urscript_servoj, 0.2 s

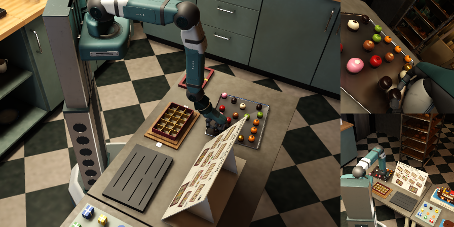R joints 24 78 99 -34 0, 531 -197 18, 0 0 -100, 91 -41 0, 11, tips 17 28 106, 17 65 108, 6 44 68. Torso joints 860. Base. Camera 228 -1265 1231, 6 70 -71, 100 -6 2
servoj([0.4252, 1.3596, 1.7251, -0.5886, 0.0011])
rq_move(225)
set_thumb([0.017, 0.028, 0.106])
set_index([0.017, 0.065, 0.108])
set_middle([0.006, 0.044, 0.068])
set_torso([0.860])
set_base([0.000, 0.000, 0.0000])

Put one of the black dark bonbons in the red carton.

servoj([0.4261, 1.2910, 1.7873, -0.5830, 0.0004])
rq_move(255)
set_thumb([0.018, 0.031, 0.105])
set_index([0.018, 0.062, 0.107])
set_middle([0.006, 0.044, 0.067])
set_base([0.000, 0.000, -0.0003])
